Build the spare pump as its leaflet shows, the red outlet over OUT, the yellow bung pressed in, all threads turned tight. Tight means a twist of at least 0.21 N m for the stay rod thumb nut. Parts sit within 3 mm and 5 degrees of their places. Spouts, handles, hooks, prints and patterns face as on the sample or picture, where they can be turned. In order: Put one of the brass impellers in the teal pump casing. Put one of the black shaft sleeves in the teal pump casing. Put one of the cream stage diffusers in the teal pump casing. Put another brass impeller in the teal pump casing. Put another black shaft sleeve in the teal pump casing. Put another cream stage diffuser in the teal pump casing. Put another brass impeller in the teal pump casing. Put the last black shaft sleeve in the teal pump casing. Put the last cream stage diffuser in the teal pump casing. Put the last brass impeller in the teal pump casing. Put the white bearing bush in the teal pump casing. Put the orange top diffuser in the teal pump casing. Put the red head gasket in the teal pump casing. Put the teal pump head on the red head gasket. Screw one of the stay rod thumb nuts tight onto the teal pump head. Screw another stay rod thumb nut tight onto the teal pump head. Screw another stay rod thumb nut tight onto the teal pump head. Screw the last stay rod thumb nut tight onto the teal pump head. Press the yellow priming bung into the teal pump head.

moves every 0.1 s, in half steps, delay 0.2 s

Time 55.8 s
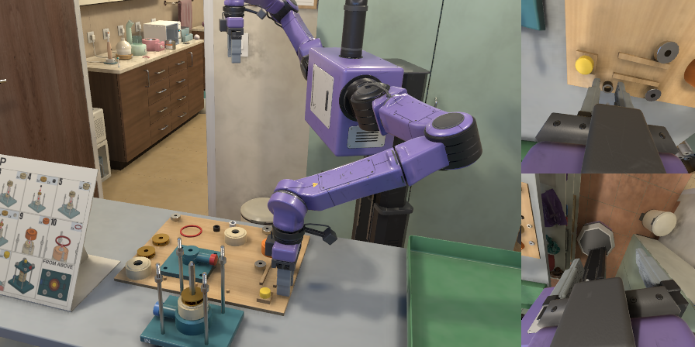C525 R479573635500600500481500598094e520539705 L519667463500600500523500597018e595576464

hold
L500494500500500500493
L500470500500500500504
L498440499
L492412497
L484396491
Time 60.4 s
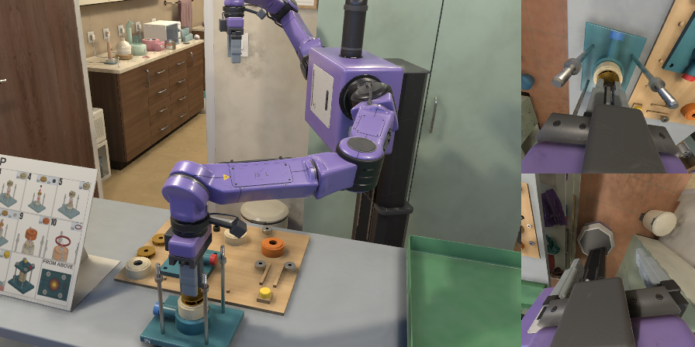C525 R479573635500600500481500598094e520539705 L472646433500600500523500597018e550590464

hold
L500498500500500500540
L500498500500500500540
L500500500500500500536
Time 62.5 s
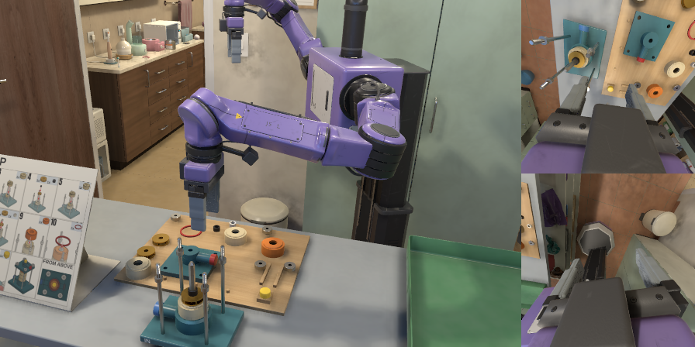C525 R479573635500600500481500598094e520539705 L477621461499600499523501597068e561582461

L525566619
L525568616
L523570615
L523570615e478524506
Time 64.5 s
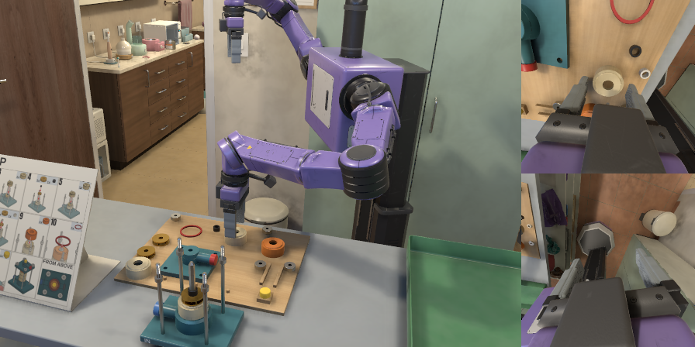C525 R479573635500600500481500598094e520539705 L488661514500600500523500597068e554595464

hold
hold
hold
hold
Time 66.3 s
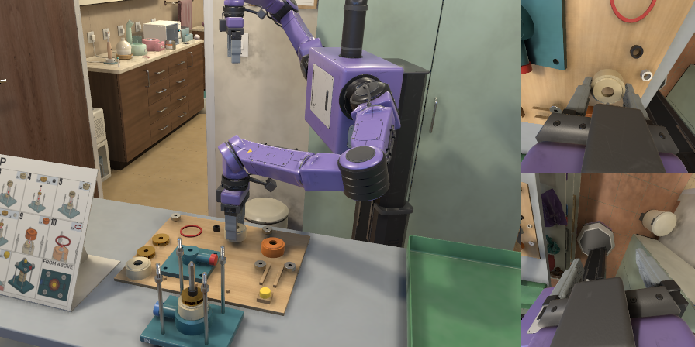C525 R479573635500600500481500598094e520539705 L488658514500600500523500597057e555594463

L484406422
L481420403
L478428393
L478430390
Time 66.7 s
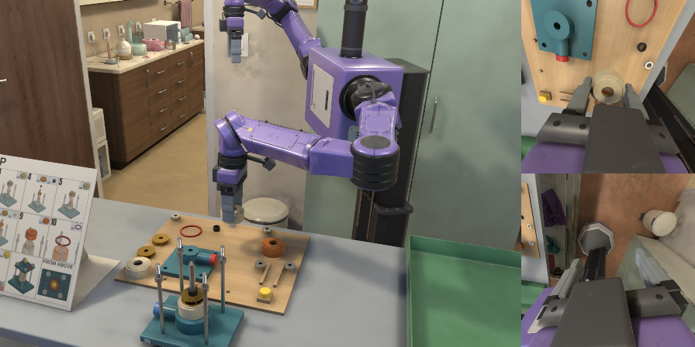C525 R479573635500600500481500598094e520539705 L486641502500600500523500597057e560587461

L478430390
L477430392e506488499
L477430392e497494500
L478434390
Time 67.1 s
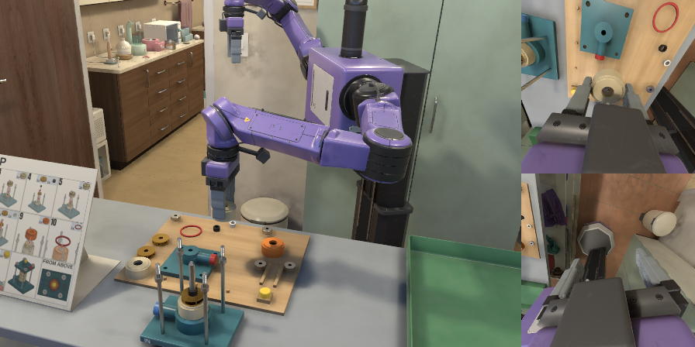C525 R479573635500600500481500598094e520539705 L482628482500600501523499597057e562583461

L478440386
L476454382497498500500
L474474378
L473490377e460504511
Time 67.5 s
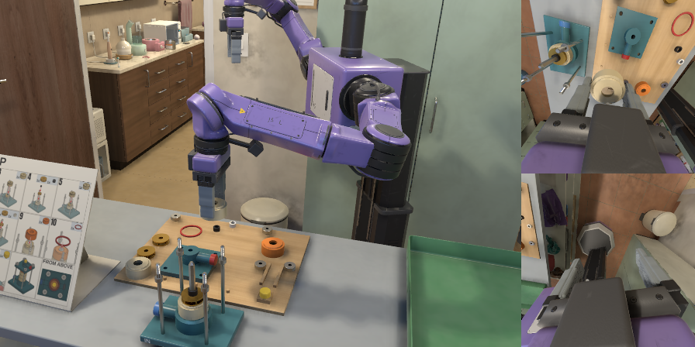C525 R479573635500600500481500598094e520539705 L478618462500600501523499597057e560582461

L473500377e452506512
L478512390e451510514
L483524414
L490526446
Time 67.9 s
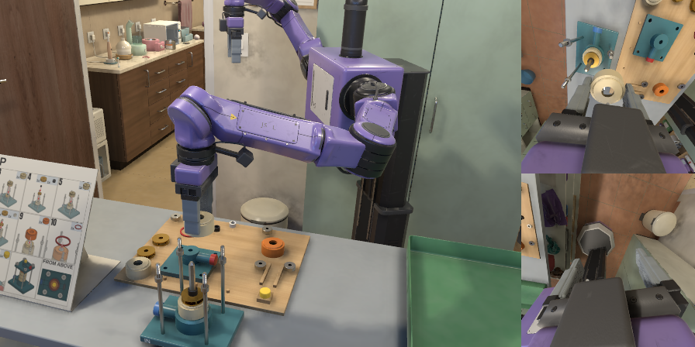C525 R479573635500600500481500598094e520539705 L474617440500600501522499598057e552582463

L494518474
hold
hold
hold
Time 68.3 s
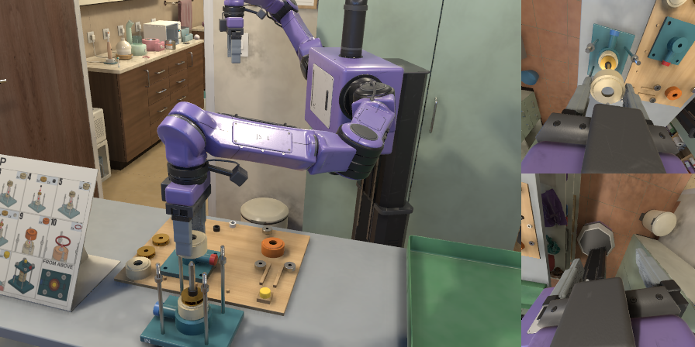C525 R479573635500600500481500598094e520539705 L472620433500600500522500598057e548583464

hold
L499518502
L499536502
L500556500
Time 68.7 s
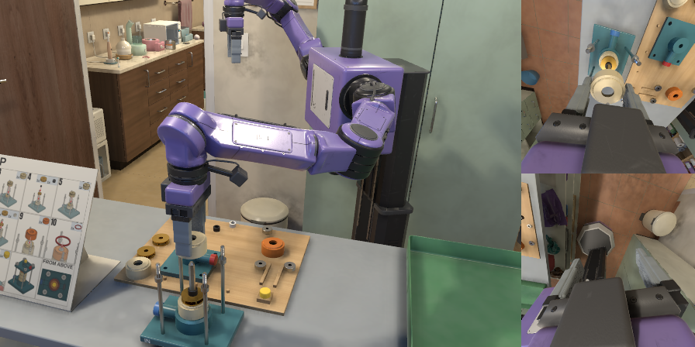C525 R479573635500600500481500598094e520539705 L472621433500600500522500598057e549584464

L500564500
L500570500
L500570500
L500566500
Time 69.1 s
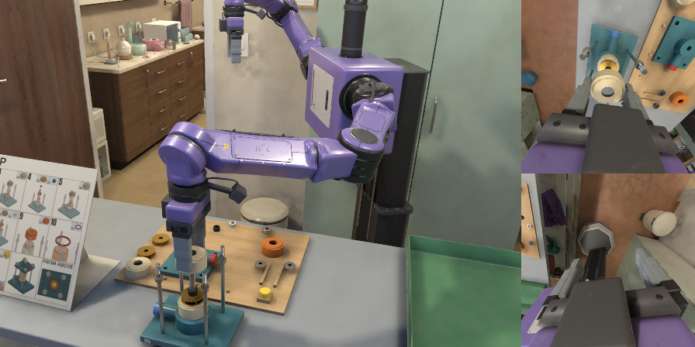C525 R479573635500600500481500598094e520539705 L472632434500600500522500598057e550586464

L500558500e502520501
L500548500e500522503
L500538500
L500528500
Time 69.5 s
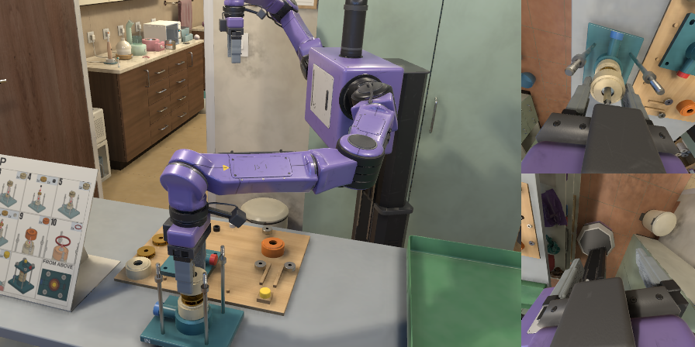C525 R479573635500600500481500598094e520539705 L472643434500600500522500598057e550590464

L500520500
L500516500
L500512500
L500510500
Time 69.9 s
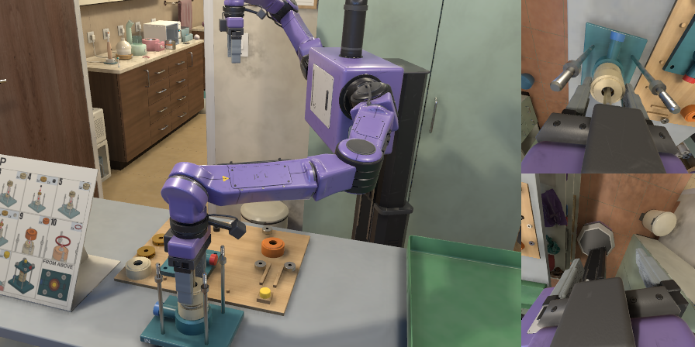C525 R479573635500600500481500598094e520539705 L472647433500600500522500598057e550591464

L500508500
hold
hold
hold
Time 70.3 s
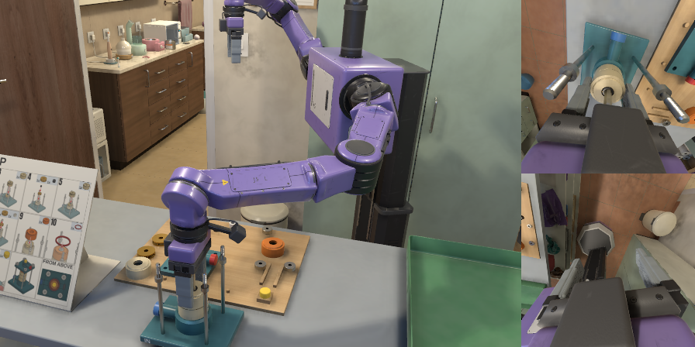C525 R479573635500600500481500598094e520539705 L472649433500600500522500598057e550592464

L502500501500500500510
hold
hold
L500500500
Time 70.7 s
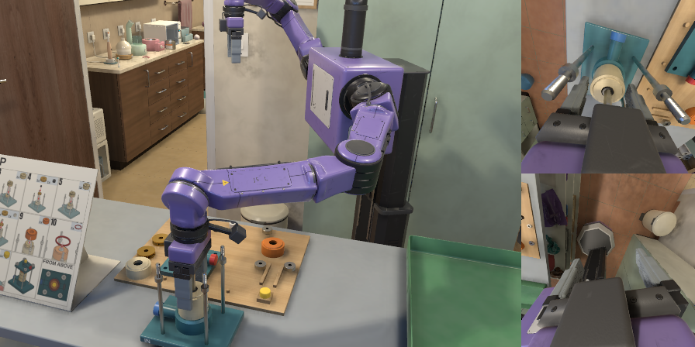C525 R479573635500600500481500598094e520539705 L472649433500600500522500598067e550592464

L500494500
L500468500
L500436500
L500404500
L500386503
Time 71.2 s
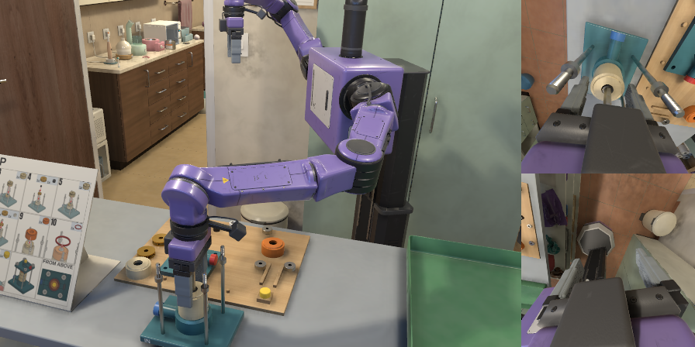C525 R479573635500600500481500598094e520539705 L472644433500600500522500598067e551590464

L495380514e489470502
L488390531501498498500e477474505
L474424560501492498500
L463462589500484500500
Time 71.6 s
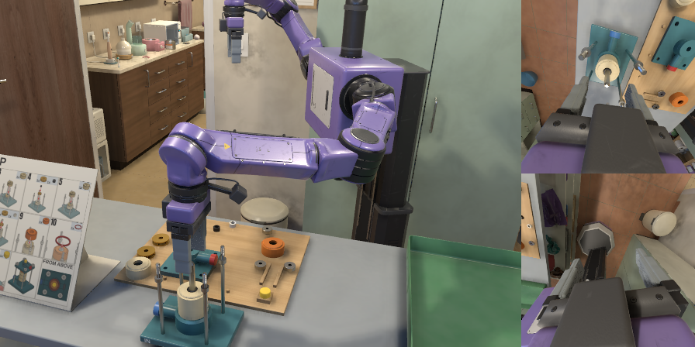C525 R479573635500600500481500598094e520539705 L471624435500600500522500598067e549585464

L455492611500482500500
L453506617500480500500e475504511
L453518617501480498500e467508515
L453530614501480498500e464512519
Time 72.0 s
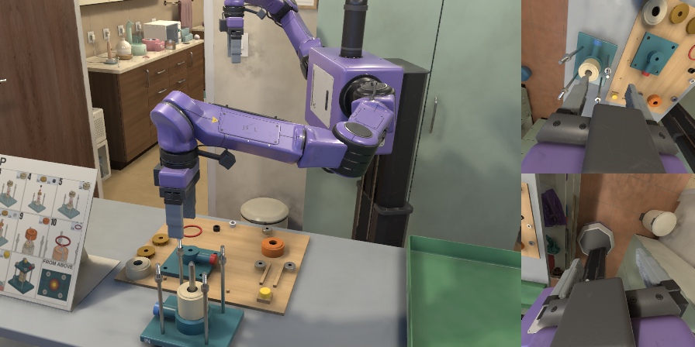C525 R479573635500600500481500598094e520539705 L464619453500600499511501599067e545583465

L455544611502482501500e462518519
L456554606502482501500
L458560603502482501500
L459562601500482500500
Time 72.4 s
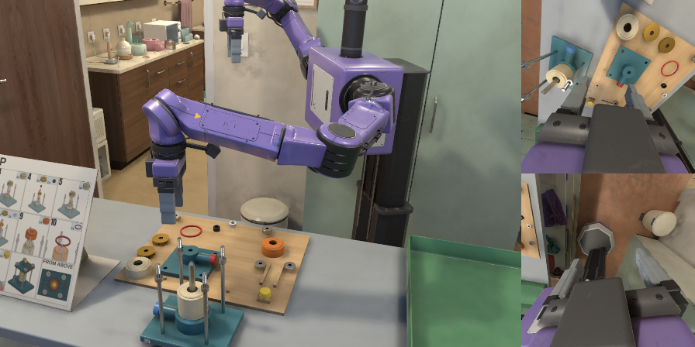C525 R479573635500600500481500598094e520539705 L456626472500600500500500600067e538586469

L459562601500482500500e457526533
L459562601500480500500e453526538
L458562603502480501500e452528542
L460564600502482501500e453526545
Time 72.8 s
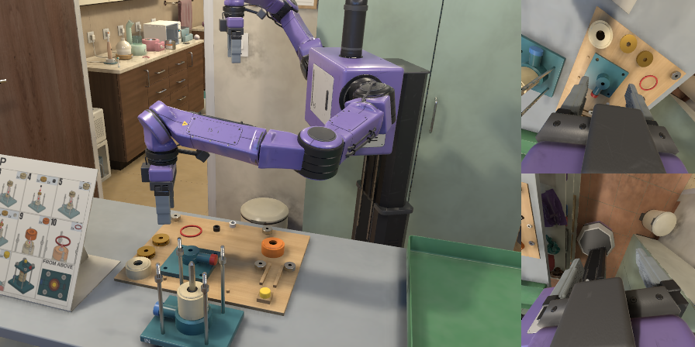C525 R479573635500600500481500598094e520539705 L448637490501600500488501599067e530590474

L463570589502482501500e456532547
L471578575500482500500e462534546
L481580548499484502500e478534534
L491574523499486502500e490528520
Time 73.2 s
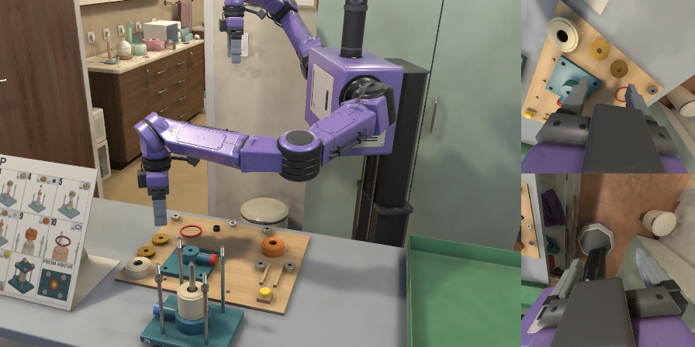C525 R479573635500600500481500598094e520539705 L441650507501600500476500597067e521595483

L498550503e500520507
hold
hold
hold
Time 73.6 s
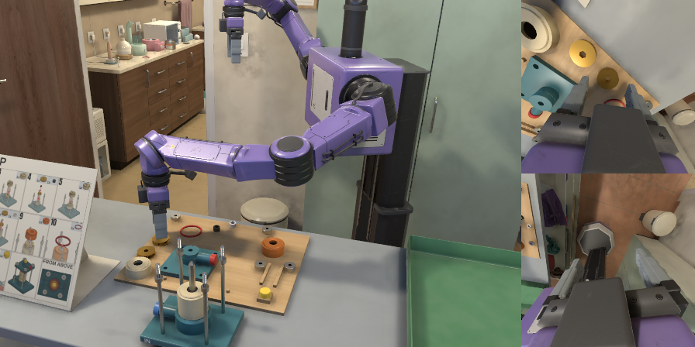C525 R479573635500600500481500598094e520539705 L440660510501600499470501596067e520599485

hold
hold
hold
L501500498
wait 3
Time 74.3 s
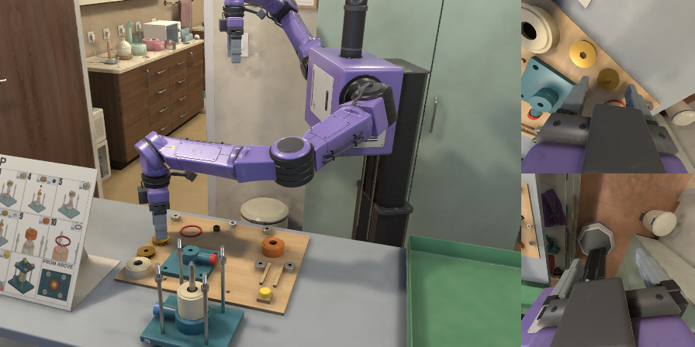C525 R479573635500600500481500598094e520539705 L440660509500600500470501596067e520599485

L500516500500500500487
L500530500
L502538501
L500534500
L500522500
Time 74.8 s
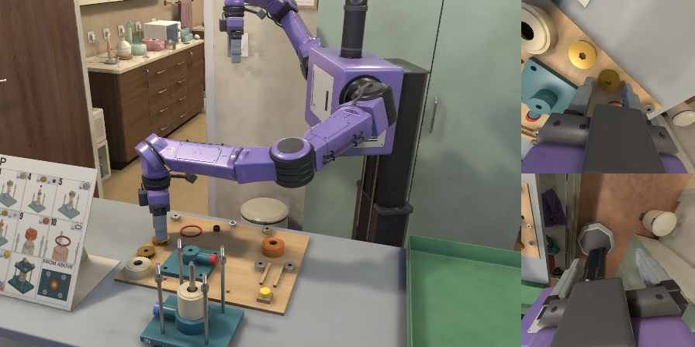C525 R479573635500600500481500598094e520539705 L440663509500600500471501596054e520600486

L500510500
hold
hold
L500500500500500500483
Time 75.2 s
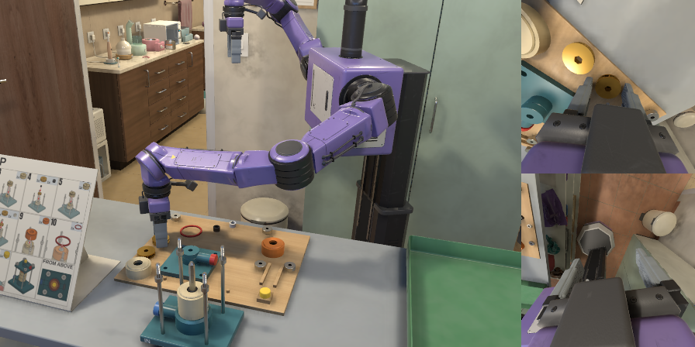C525 R479573635500600500481500598094e520539705 L440667510500600500471500596054e520601486

hold
L500500500
hold
L500496500
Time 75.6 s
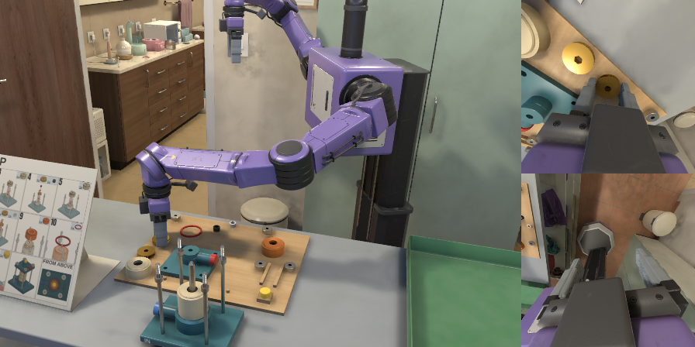C525 R479573635500600500481500598094e520539705 L440667510500600500471501596043e520601486

L500468500502500501492e502492494
L502434497e502478487
L507402483500502500500e509464477
L516392464500506500500e519458467
L526398437500512500500e530460458
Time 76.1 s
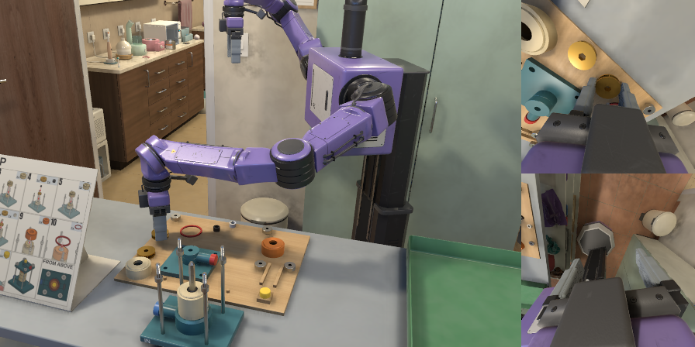C525 R479573635500600500481500598094e520539705 L441658509500600500471500596043e521598484

L536412415501516498500e542462452
L541424402501518498500e549470452
L543430396500520497500e548474458
L543430396498520499500
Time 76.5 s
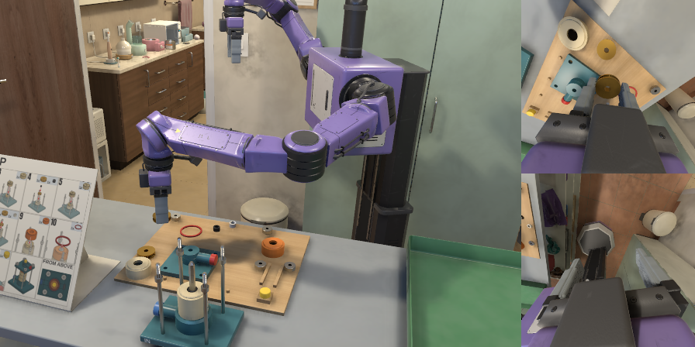C525 R479573635500600500481500598094e520539705 L446641496500600500479500598043e528591476

L543430396498520499500
L543428396500520500500
L543432396500520500500e540478475
L544436394500520500500
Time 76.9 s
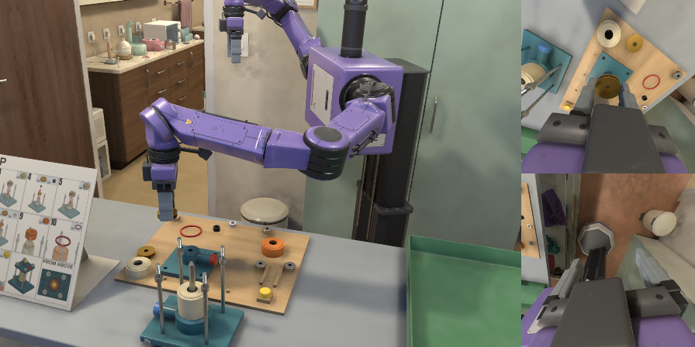C525 R479573635500600500481500598094e520539705 L454629477500600500491500600043e537586469

L547446391498518499500
L548464385498520499500
L548482382500520500500e532498486
L548496382500520500500
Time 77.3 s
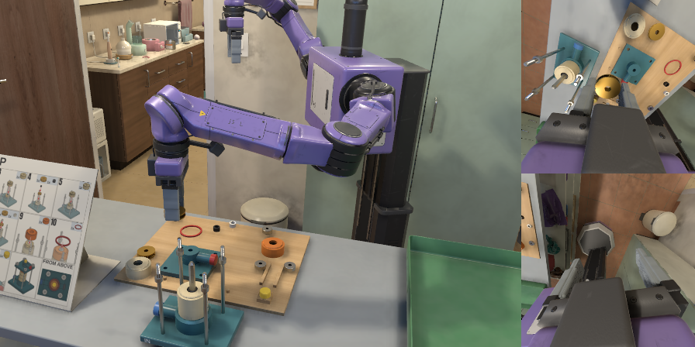C525 R479573635500600500481500598094e520538706 L462619458500600500503500600043e544582466

L546504388498518499500
L538514409498516499500
L529524432498512499500
L517520463500508500500
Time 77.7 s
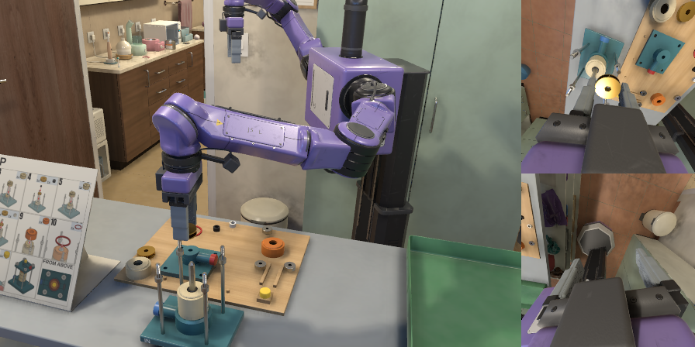C525 R479573634500600500481500598094e520539705 L470619438500600500515500599043e548583464

L506510485
hold
hold
hold
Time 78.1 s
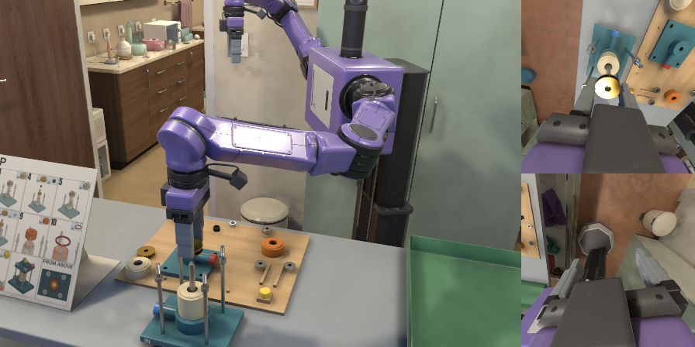C525 R479573635500600500481500598094e520539705 L472622433500600500519500598043e548583464

hold
hold
L500500503
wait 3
L500514500
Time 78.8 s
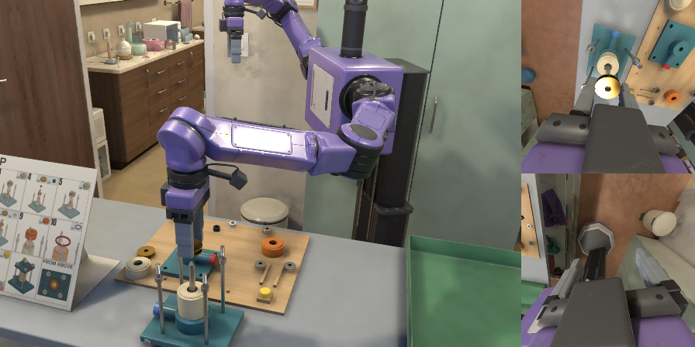C525 R479573635500600500481500598094e520539705 L472622434500600500519500598043e549583464

L500528500
L500534500
L501530498
L500524500e504512501
L502522501e504516501
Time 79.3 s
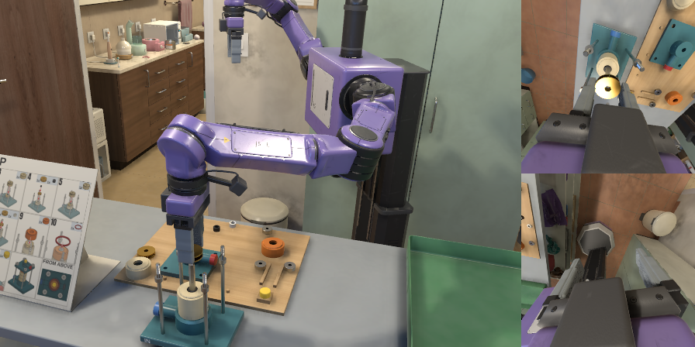C525 R479573635500600500481500598094e520539705 L472626433500600500519500598043e549585464

L500520500e502514501
L500524500
L500530500
L500538500
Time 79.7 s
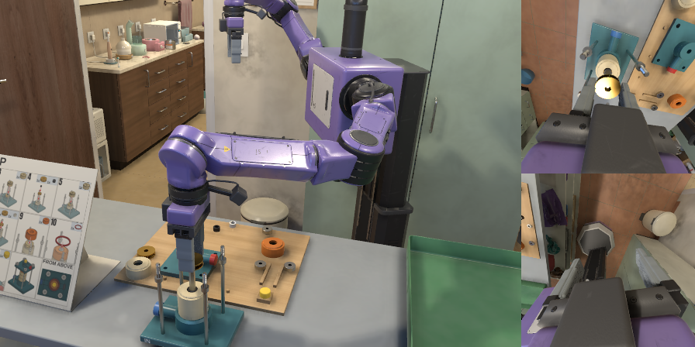C525 R479573635500600500481500598094e520539705 L472631433500600500519500598043e550587464

L500542500
L500544500
L500536500
L500528500
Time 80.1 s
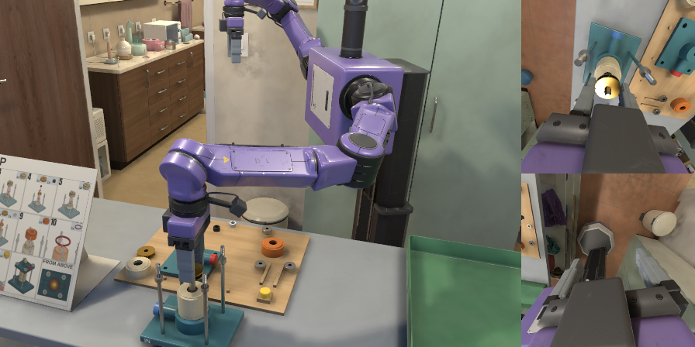C525 R479573635500600500481500598094e520539705 L472637433500600500519500598043e550589464

L500522500
L500516500
L500510500
hold
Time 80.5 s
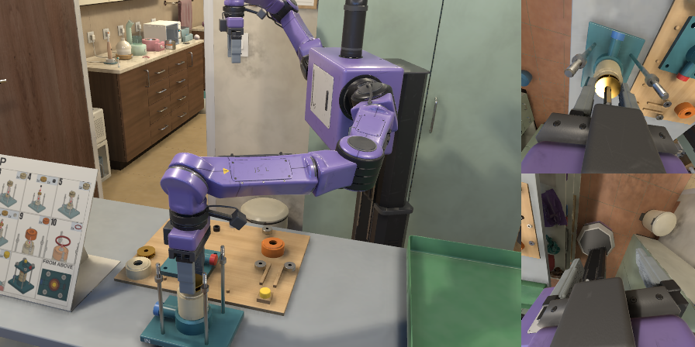C525 R479573635500600500481500598094e520539705 L472643433500600500519500598043e550590464

hold
hold
L500500500500500500510
hold
hold
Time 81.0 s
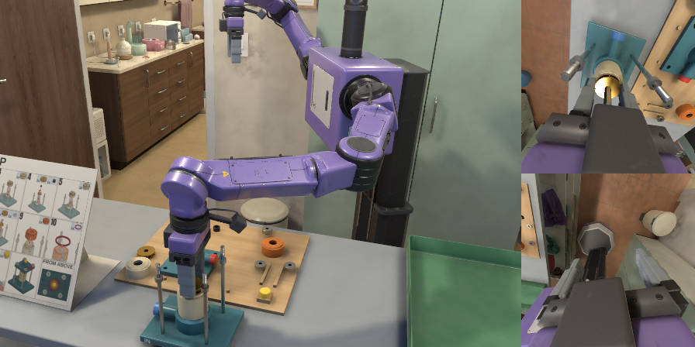C525 R479573635500600500481500598094e520539705 L472644433500600500518500598043e550590464

hold
L502482501
L502452501
L500416500
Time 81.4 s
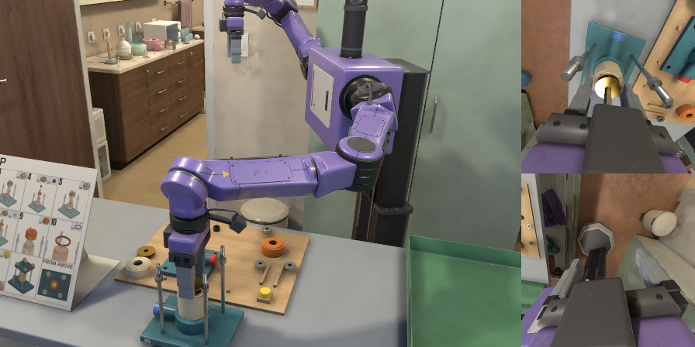C525 R479573635500600500481500598094e520539705 L472643433500600500518500598053e550590464

L500390503e490474500
L501390523
L502410556
L503442588
